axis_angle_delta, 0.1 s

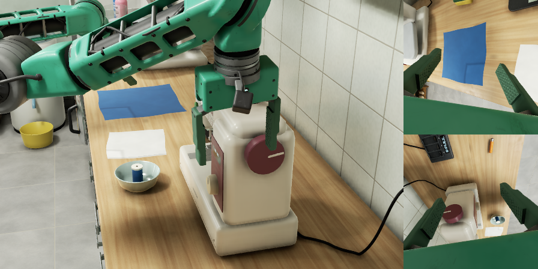R 382 -389 304, 6 13 -99, -100 -6 -7, 104. L 313 410 191, 49 51 -71, -15 -76 -64, 104. Camera 152 -1121 689, 21 88 -43, 97 -23 0

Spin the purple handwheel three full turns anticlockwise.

done
